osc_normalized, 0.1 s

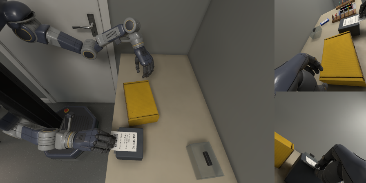R 534 -278 84, 80 -3 -61, 61 -2 80, 0, tips 15 38 124, 21 52 126, 4 53 125, -12 50 122, -28 49 109. L 662 63 133, -3 -8 -100, -61 79 -4, 34, tips 15 -23 124, 21 -72 125, 4 -72 125, -13 -72 122, -28 -74 109. Base. Camera 622 -420 615, 3 60 -80, 100 0 3

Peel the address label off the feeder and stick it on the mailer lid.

[-0.002, -0.004, 0.026, 0.000, 0.000, 0.000, 1.00, 0.000, 0.000, 0.000, 0.000, 0.000, 0.000, 0.000, 0.000, 0.000, 0.000, 0.000, 0.000, 0.000, 0.000, 0.000, 0.000, 0.000, 0.000, 0.000, 0.000, 0.000, 0.30, 0.000, 0.000, 0.000, 0.000, 0.000, 0.000, 0.000, 0.000, 0.000, 0.000, 0.000, 0.000, 0.000, 0.000, 0.000, 0.000, 0.000, 0.000]
